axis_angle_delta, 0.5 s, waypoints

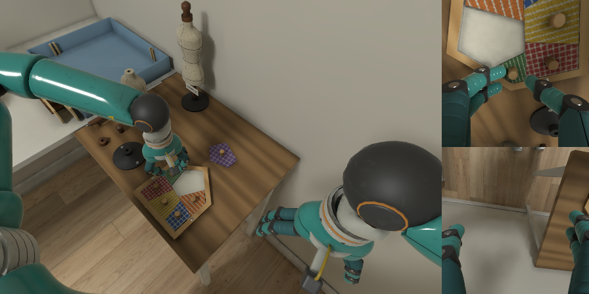R 364 -131 1006, 0 0 -100, 0 100 0, 126, tips 0 -75 146, 12 74 147, -12 74 147. L 420 226 849, 4 4 -100, -86 51 -1, 25, tips 0 20 146, 12 -20 147, -12 -24 147. Base. Camera 213 -56 1418, 49 29 -82, 53 -85 2

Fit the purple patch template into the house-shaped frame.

right position: 0.0 0.0 0.0
left position: 4.4 -2.6 1.5; rotation: -0.04 0.01 1.00 33.6; gripper: 2.6; thumb: 0.0 0.2 0.0; index: 0.0 -0.2 0.0; middle: 0.0 0.3 0.0
base: 0.0 0.0 0.0
